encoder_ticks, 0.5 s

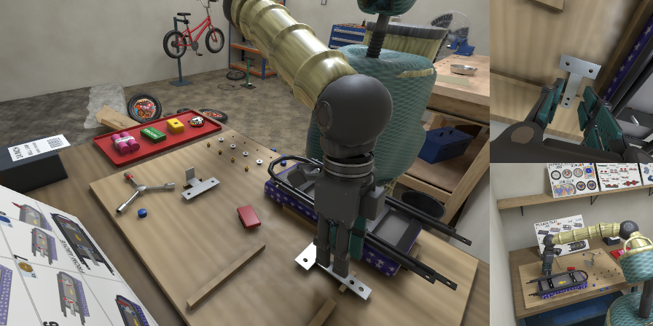R joints 126 -4 67 78 -44 -66 -26, 682 335 72, 0 21 -98, -100 -8 -1, 36. Torso joints 404. Camera 978 428 415, -55 -62 -56, -77 64 5
3481,1998,2813,2937,1550,1298,1749,36,404

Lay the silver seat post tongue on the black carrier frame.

3476,1996,2805,2944,1547,1313,1752,36,404
